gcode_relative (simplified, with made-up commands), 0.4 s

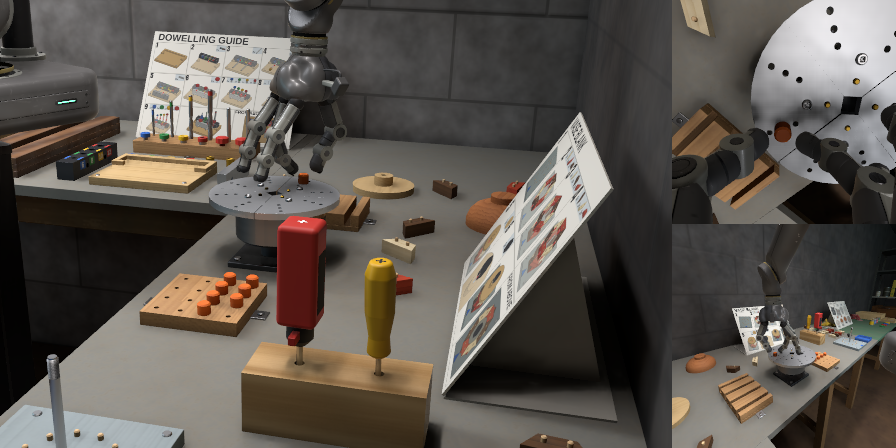R 438 351 150, -1 -3 -100, -34 -94 4, 24, tips 0 -26 175, 30 95 177, 0 21 178, -30 95 176. Camera 1241 -630 478, -57 76 -33, 80 61 3

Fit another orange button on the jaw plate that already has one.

G91 G1 X14.0 Y-48.6 Z22.6 A-0.1 B-0.1 C-4.4 S24.5
M100 (thumb) 0.0 1.6 0.5
M100 (index) 0.0 21.5 -14.5
M100 (middle) 0.0 0.9 0.0
M100 (ring) 0.0 20.8 -13.2
